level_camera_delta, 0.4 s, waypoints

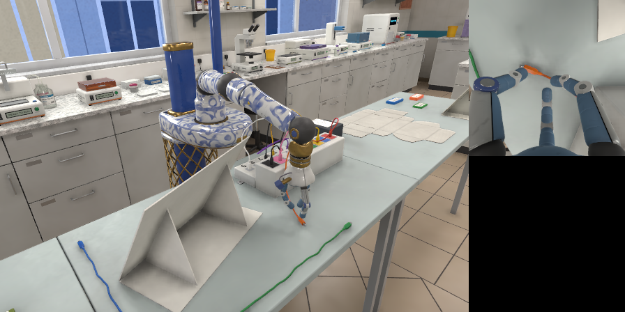R 171 549 791, -1 100 2, -20 -2 98, 33, tips 0 -43 146, 13 8 147, -13 8 147. Base. Camera 593, -2 42 91, 100 4 0

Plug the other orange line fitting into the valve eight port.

R501503500499492500501t500501499i500500500m500501501 B500500500
